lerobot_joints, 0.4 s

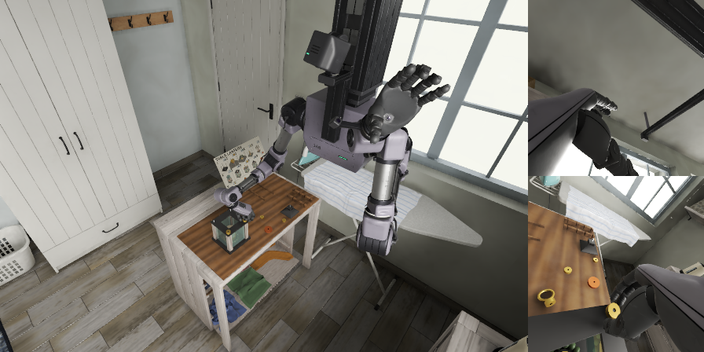R joints -7 21 90 46 -111 -137, 241 -360 175, 0 0 -100, -77 64 0, 31, tips 15 24 124, 23 70 125, 5 70 126, -11 40 66, -27 38 60. L joints 65 18 125 150 55 -150, 512 331 1127, 86 44 25, 36 -18 -91, 96, tips 15 12 123, 26 -105 124, 5 -106 125, -16 -106 122, -40 -102 103. Torso joints 760. Base. Camera 979 482 1322, -58 -55 -61, -69 72 0
{"right_j1.pos": -7.1, "right_j2.pos": 21.2, "right_j3.pos": 90.3, "right_j4.pos": 45.6, "right_j5.pos": -111.3, "right_j6.pos": -137.3, "right_grip.pos": 32, "right_thumb_x.pos": 15.1, "right_thumb_y.pos": 23.9, "right_thumb_z.pos": 124.4, "right_index_x.pos": 22.5, "right_index_y.pos": 69.8, "right_index_z.pos": 125.3, "right_middle_x.pos": 5.0, "right_middle_y.pos": 69.7, "right_middle_z.pos": 125.6, "right_ring_x.pos": -11.3, "right_ring_y.pos": 40.2, "right_ring_z.pos": 66.2, "right_little_x.pos": -27.0, "right_little_y.pos": 37.6, "right_little_z.pos": 59.8, "left_j1.pos": 65.2, "left_j2.pos": 18.1, "left_j3.pos": 124.9, "left_j4.pos": 150.3, "left_j5.pos": 54.6, "left_j6.pos": -149.9, "left_grip.pos": 100, "left_thumb_x.pos": 15.0, "left_thumb_y.pos": 12.0, "left_thumb_z.pos": 123.1, "left_index_x.pos": 25.9, "left_index_y.pos": -105.4, "left_index_z.pos": 124.4, "left_middle_x.pos": 5.0, "left_middle_y.pos": -106.2, "left_middle_z.pos": 125.3, "left_ring_x.pos": -16.1, "left_ring_y.pos": -106.3, "left_ring_z.pos": 121.7, "left_little_x.pos": -39.7, "left_little_y.pos": -102.0, "left_little_z.pos": 103.2, "t1.pos": 760.1, "forward.pos": 0.0, "left.pos": 0.0, "turn_left.pos": 0.0}

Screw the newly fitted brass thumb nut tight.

{"right_j1.pos": -6.9, "right_j2.pos": 20.9, "right_j3.pos": 90.0, "right_j4.pos": 45.2, "right_j5.pos": -111.6, "right_j6.pos": -137.3, "right_grip.pos": 28, "right_thumb_x.pos": 15.1, "right_thumb_y.pos": 27.1, "right_thumb_z.pos": 124.3, "right_index_x.pos": 22.5, "right_index_y.pos": 66.8, "right_index_z.pos": 125.3, "right_middle_x.pos": 5.0, "right_middle_y.pos": 65.7, "right_middle_z.pos": 125.6, "right_ring_x.pos": -11.3, "right_ring_y.pos": 39.4, "right_ring_z.pos": 66.1, "right_little_x.pos": -27.0, "right_little_y.pos": 37.6, "right_little_z.pos": 60.0, "left_j1.pos": 65.2, "left_j2.pos": 18.1, "left_j3.pos": 124.9, "left_j4.pos": 150.3, "left_j5.pos": 54.6, "left_j6.pos": -149.9, "left_grip.pos": 100, "left_thumb_x.pos": 15.0, "left_thumb_y.pos": 12.0, "left_thumb_z.pos": 123.1, "left_index_x.pos": 25.9, "left_index_y.pos": -105.4, "left_index_z.pos": 124.4, "left_middle_x.pos": 5.0, "left_middle_y.pos": -106.2, "left_middle_z.pos": 125.3, "left_ring_x.pos": -16.1, "left_ring_y.pos": -106.3, "left_ring_z.pos": 121.7, "left_little_x.pos": -39.7, "left_little_y.pos": -102.0, "left_little_z.pos": 103.2, "t1.pos": 760.0, "forward.pos": 0.0, "left.pos": 0.1, "turn_left.pos": 0.0}
